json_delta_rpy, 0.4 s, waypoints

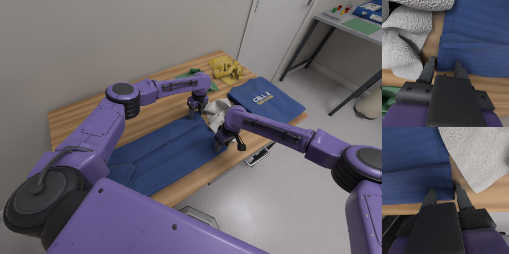R 475 15 836, -8 6 -99, 81 -58 -10, 49. L 607 197 836, -8 6 -99, -81 57 10, 49. Base. Head 22 56. Camera 115 26 1485, 52 21 -83, 37 -93 0

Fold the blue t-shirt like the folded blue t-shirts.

{"right": {"position": {"x": -2.6, "y": 2.0, "z": -2.3}, "rotation": {"roll": 0.5, "pitch": 1.2, "yaw": 0.0}, "grip": 0.41}, "left": {"position": {"x": -2.5, "y": 1.9, "z": -3.3}, "rotation": {"roll": 0.5, "pitch": 1.2, "yaw": 0.0}, "grip": 0.40}}
